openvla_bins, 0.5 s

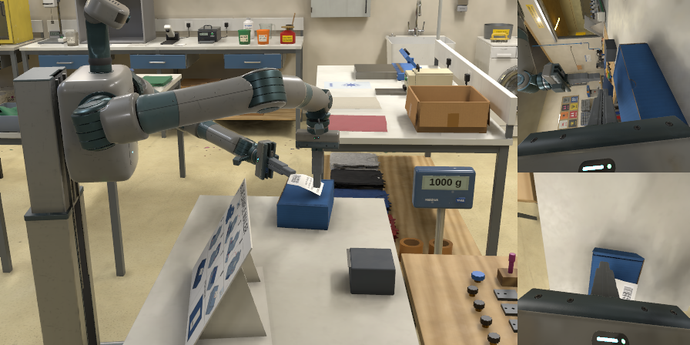R 180 32 1947, 2 95 32, -98 -4 18, 0. L 106 3 2076, 59 33 -74, -9 93 34, 0. Base. Camera 1617, -2 -95 -33

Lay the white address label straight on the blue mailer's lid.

128 128 128 128 128 128 1 126 127 131 129 116 125 0 128 128 128
